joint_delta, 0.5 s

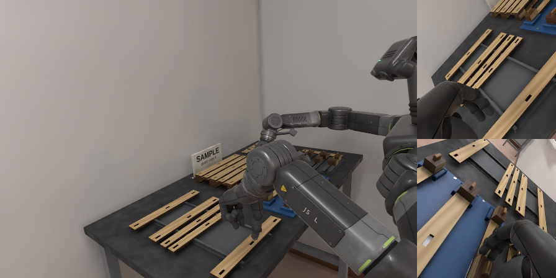R joints 101 24 -87 77 114 -63 -43, 556 1 43, 1 1 -100, 0 100 1, 39, tips 15 20 124, 24 74 125, 6 74 126, -10 42 57, -22 41 52. L joints 121 110 -83 122 101 -79 -3, 336 452 128, 0 0 -100, -96 29 0, 41, tips 15 -19 125, 24 -75 126, 6 -75 126, -10 -40 66, -21 -39 60. Torso joints 171. Base. Camera 14 907 502, 65 -71 -27, -75 -66 -8

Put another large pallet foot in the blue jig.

R550576521572531454523504t500498500i500502500m500502500r500499508l501499507 L500500501501500500501501t500500500i500500500m500500500r500500500l500500500 B500500500
